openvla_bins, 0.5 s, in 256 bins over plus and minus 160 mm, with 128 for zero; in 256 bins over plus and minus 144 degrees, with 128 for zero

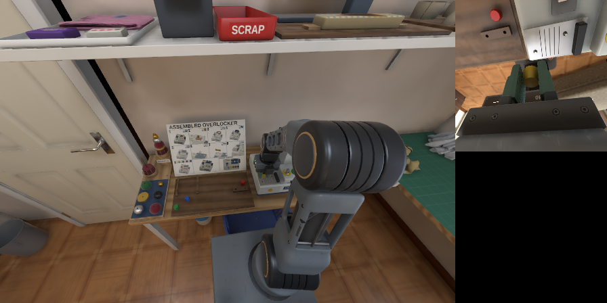R 161 98 684, -1 68 73, 99 -8 8, 22. Base. Camera 749, 0 -68 -73

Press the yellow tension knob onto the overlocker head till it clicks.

211 99 131 128 128 128 0 128 128 128
